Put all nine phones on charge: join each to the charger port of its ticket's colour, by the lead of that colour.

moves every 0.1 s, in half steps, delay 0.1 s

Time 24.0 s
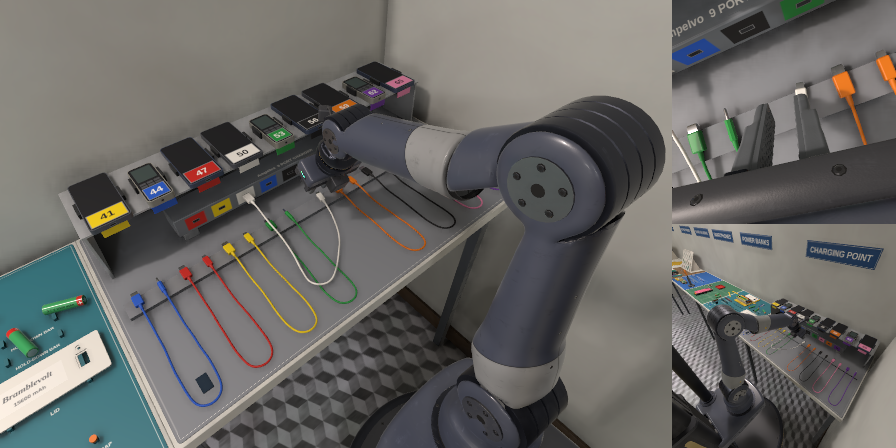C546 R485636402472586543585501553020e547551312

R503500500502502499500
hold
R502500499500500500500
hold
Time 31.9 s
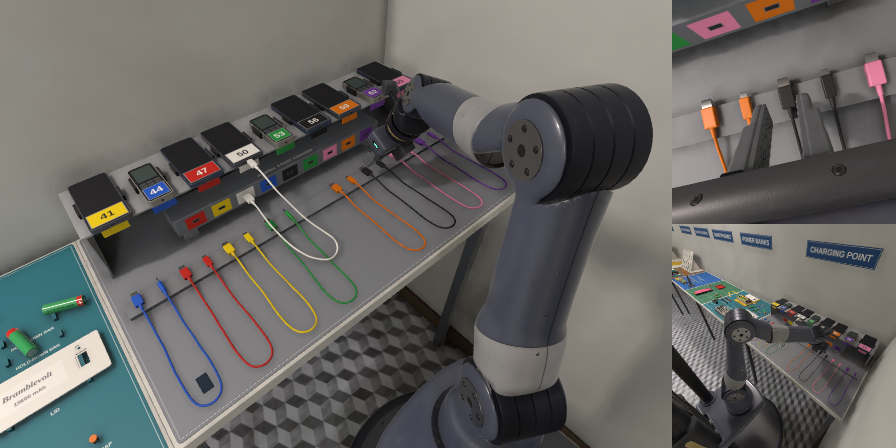C546 R515636424466586539577501564024e551553323

hold
hold
R499500498
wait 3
R496520505
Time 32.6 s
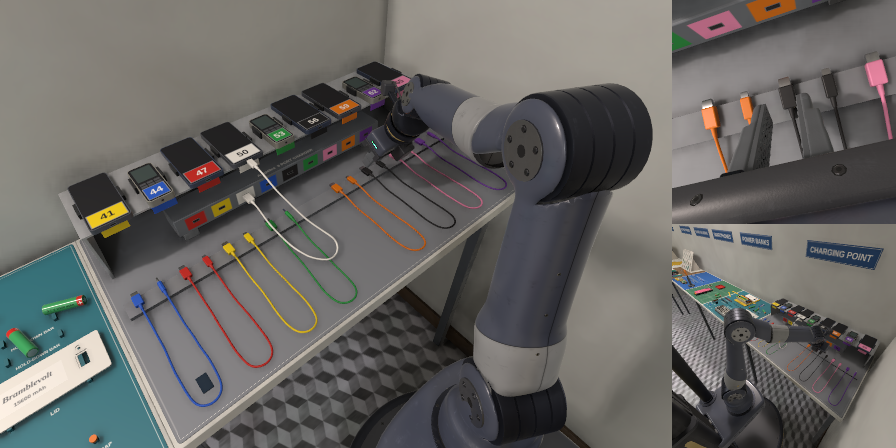C546 R514636423466586539577501563024e551553323

R494540512500502497500
R494542512
R496534508
R498522504
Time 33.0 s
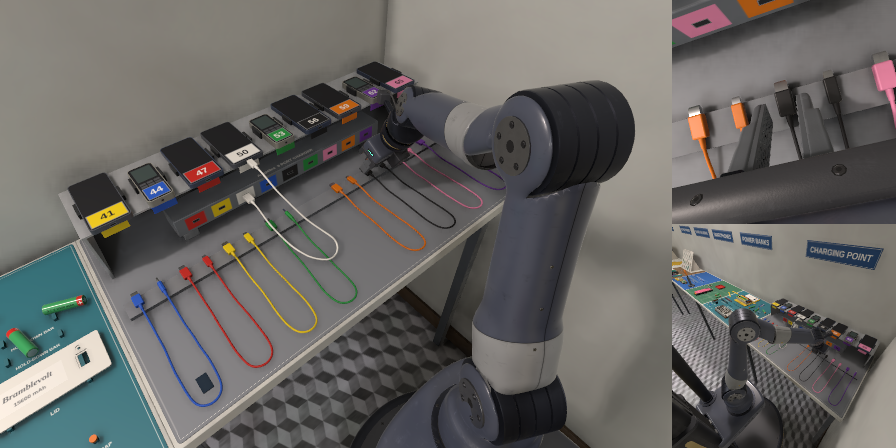C546 R513643425468586540578500563024e549555327

R498510501
R500504500
hold
R500500500500500500476
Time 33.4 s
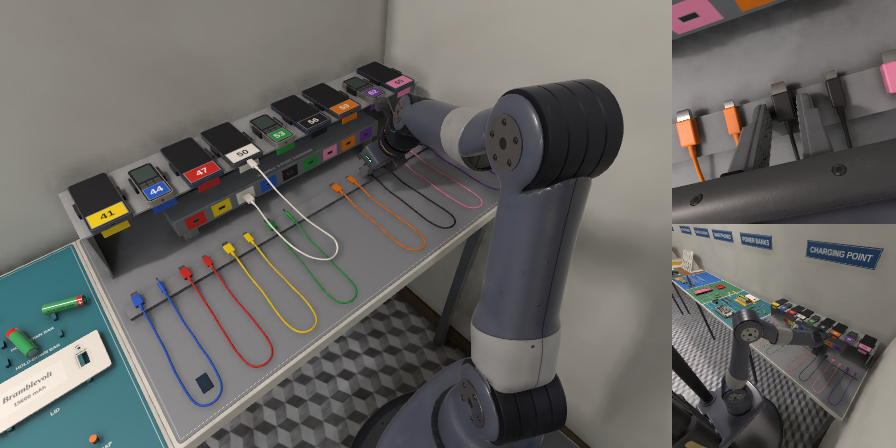C546 R513646426468586540578500563024e549555329

hold
hold
hold
hold
